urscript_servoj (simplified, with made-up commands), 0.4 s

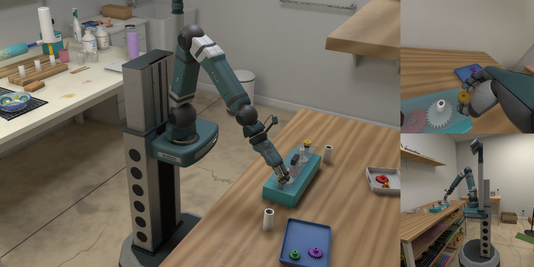R joints 20 4 127 6 36, 537 -143 114, 30 27 -92, 67 -75 0, 37, tips 11 21 124, 25 73 126, 7 73 126. Torso joints 486. Base. Camera 861 -1313 925, -42 77 -48, 88 48 0
servoj([0.3560, 0.0683, 2.2250, 0.0987, 0.6253])
rq_move(158)
set_thumb([0.011, 0.021, 0.124])
set_index([0.025, 0.073, 0.126])
set_middle([0.007, 0.073, 0.126])
set_torso([0.486])
set_base([0.000, 0.000, 0.0000])

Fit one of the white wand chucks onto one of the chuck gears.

servoj([0.3601, 0.0523, 2.2118, 0.1284, 0.6213])
rq_move(152)
set_thumb([0.015, 0.020, 0.124])
set_index([0.024, 0.074, 0.126])
set_middle([0.007, 0.074, 0.126])
set_base([0.000, 0.000, -0.0003])
